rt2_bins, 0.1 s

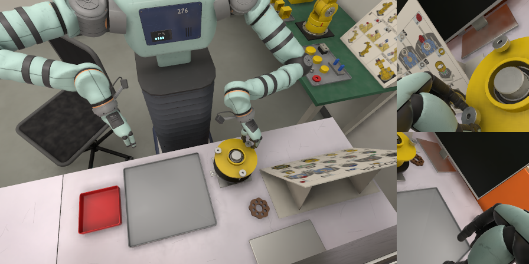R 379 -199 245, 0 0 -100, 94 35 0, 20, tips 13 17 104, 13 62 106, 6 37 62. L 426 192 139, 0 1 -100, -84 -55 0, 11, tips 13 -24 105, 12 -58 106, 6 -37 62. Base. Camera 732 -69 832, -49 12 -86, 23 97 1

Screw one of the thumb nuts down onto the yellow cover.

0 128 128 128 128 128 128 190 128 128 128 128 128 128 128 128 128 128 128 128 127 129 88 231 128 131 128 128 129 128 128 128 128 128 128 128
